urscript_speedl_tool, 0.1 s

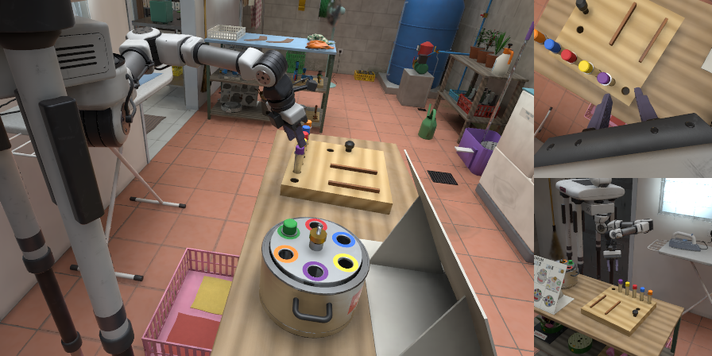R 108 389 850, 39 89 24, 53 0 -85, 40. Base. Camera 570, 4 52 85, 100 -7 0

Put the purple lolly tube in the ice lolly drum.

speedl(in_tool([0.078, -0.122, 0.109, 0.17, 0.03, -0.27]), a=5)
rq_move(163)
set_base([0.000, 0.000, 0.00])
